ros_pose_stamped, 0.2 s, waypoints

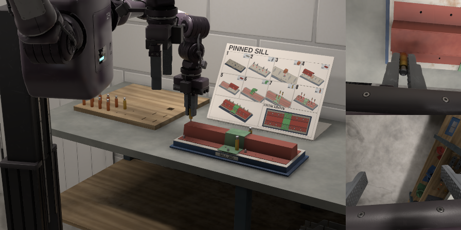R 348 -272 402, 0 0 -100, 0 100 0, 110. L 325 312 116, 0 0 -100, 92 -39 0, 11. Base. Camera 593 -1474 746, -17 93 -33, 98 18 -1
right_pose: {position: {x: 0.3483, y: -0.2719, z: 0.4015}, orientation: {x: 0.000, y: -1.000, z: 0.000, w: 0.000}}
right_gripper: {position: 0.1100}
left_pose: {position: {x: 0.3253, y: 0.3124, z: 0.1161}, orientation: {x: 0.835, y: 0.551, z: -0.002, w: 0.001}}
left_gripper: {position: 0.0108}
base: {forward: 0.0000, left: 0.0000, turn_left: 0.000}

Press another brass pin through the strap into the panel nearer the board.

right_pose: {position: {x: 0.3493, y: -0.2719, z: 0.4012}, orientation: {x: 0.000, y: -1.000, z: -0.001, w: 0.000}}
left_pose: {position: {x: 0.3524, y: 0.2942, z: 0.1184}, orientation: {x: 0.835, y: 0.551, z: -0.002, w: 0.000}}
left_gripper: {position: 0.0000}
base: {forward: 0.0001, left: -0.0001, turn_left: 0.000}
